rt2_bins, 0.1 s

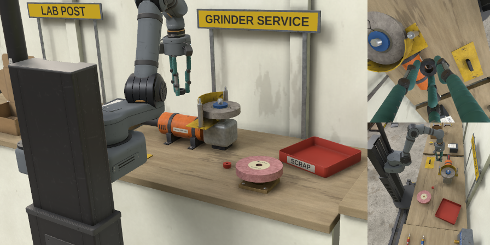R 547 68 247, 1 0 -100, -97 -24 -1, 38. Camera -927 -972 753, 77 54 -33, 55 -83 -6

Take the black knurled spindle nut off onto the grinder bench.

0 121 135 121 128 128 115 191
